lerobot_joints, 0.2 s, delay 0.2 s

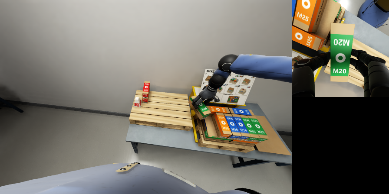R joints 98 51 -112 114 -74 -3 34, 678 -311 347, 1 0 -100, -47 88 -1, 52, tips 0 -37 176, 15 37 178, -15 37 178. Torso joints 907. Base. Camera 134 8 998, 63 13 -77, 20 -98 -1
{"j1.pos": 97.8, "j2.pos": 51.1, "j3.pos": -111.8, "j4.pos": 114.0, "j5.pos": -73.5, "j6.pos": -2.9, "j7.pos": 34.0, "grip.pos": 34, "thumb_x.pos": 0.0, "thumb_y.pos": -37.1, "thumb_z.pos": 176.2, "index_x.pos": 15.2, "index_y.pos": 36.9, "index_z.pos": 178.0, "middle_x.pos": -15.2, "middle_y.pos": 37.0, "middle_z.pos": 178.0, "t1.pos": 906.5, "forward.pos": 0.0, "left.pos": 0.0, "turn_left.pos": 0.0}

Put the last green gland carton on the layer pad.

{"j1.pos": 102.0, "j2.pos": 61.9, "j3.pos": -112.2, "j4.pos": 120.3, "j5.pos": -77.4, "j6.pos": -1.5, "j7.pos": 45.2, "grip.pos": 24, "thumb_x.pos": 0.0, "thumb_y.pos": -19.7, "thumb_z.pos": 171.7, "index_x.pos": 15.2, "index_y.pos": 23.9, "index_z.pos": 175.2, "middle_x.pos": -15.2, "middle_y.pos": 22.3, "middle_z.pos": 175.0, "t1.pos": 903.5, "forward.pos": 0.0, "left.pos": 0.0, "turn_left.pos": 0.0}
